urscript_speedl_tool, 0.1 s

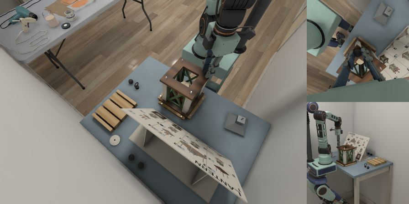R 195 481 395, 0 100 0, 23 0 -97, 26. Base. Camera 698, -5 88 47, 100 6 0

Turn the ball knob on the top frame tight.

speedl(in_tool([0.000, 0.000, 0.000, 0.00, 0.00, 2.28]), a=5)
rq_move(254)
set_base([0.000, 0.000, 0.00])
